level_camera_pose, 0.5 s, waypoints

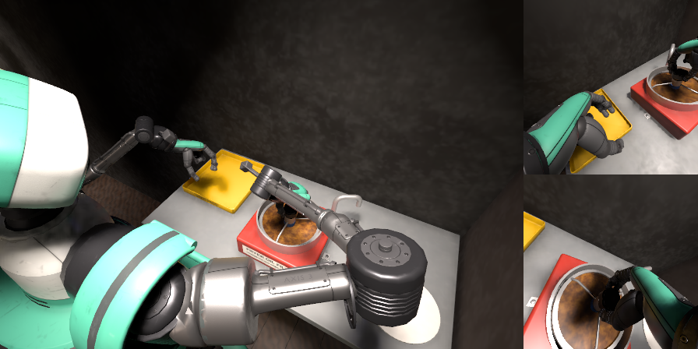R 67 646 524, 0 100 -1, 75 1 66, 38, tips 16 22 124, 25 73 125, 6 75 125, -10 40 59, -21 40 54. L -199 599 647, 29 91 -29, -70 -1 -72, 52, tips 15 -13 124, 24 -80 125, 6 -80 125, -10 -40 66, -22 -39 60. Base. Camera 804, -2 69 72, 100 2 0
R517662381500600499575501566038t500500500i500500500m500500500r500500500l500500500 L450650412529591471430499428052t500500500i500500500m500500500r500500500l500500500 B500500500

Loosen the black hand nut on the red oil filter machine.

R517662381500600500494500600023t501530490i497483496m500482494r500502497l500502498 Li500501500r499500500
